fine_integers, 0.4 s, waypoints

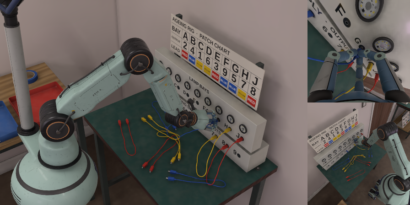R 641 -146 934, 85 2 -52, 28 -86 43, 5, tips 0 -12 144, 5 3 143, -10 9 145. Base. Camera -317 -1074 2090, 44 64 -63, 82 -57 0
64121,-14574,93393,24503,6873,13809,512,0,-1202,14430,506,341,14292,-1045,865,14539,0,0,0

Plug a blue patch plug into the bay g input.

65064,-14516,93343,24487,6888,13820,0,-100,390,13488,-431,-233,13604,738,-807,13140,4,-16,-1
